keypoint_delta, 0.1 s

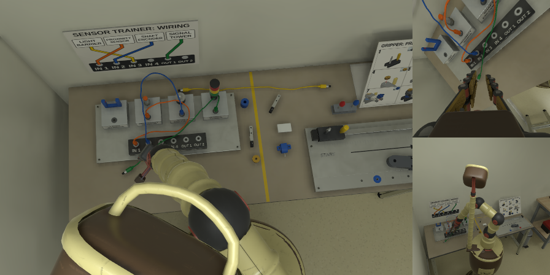R -197 1310 282, -29 94 20, 78 35 -52, 24. Camera 1485, 0 96 26, 100 0 0

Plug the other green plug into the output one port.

R491512515485500469481498463
